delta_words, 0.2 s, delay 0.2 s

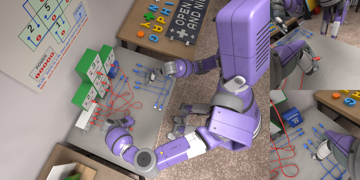R 78 995 436, -40 78 -47, -20 43 88, 13, tips 15 27 125, 15 66 126, 7 44 74, -10 40 66. L -37 1045 141, 11 97 -20, -73 -6 -68, 2, tips 18 -34 106, 18 -57 108, 6 -45 64, -10 -42 57. Base. Camera 1094, -1 93 36, 100 1 0

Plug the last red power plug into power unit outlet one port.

R right 0 open 1t500500500i500501500m500500500r500500500 L left 22 up 6 near 18 tipaway 3 ccw 27 tipleft 8 close 2t500496498i501505497m500500499r500500499
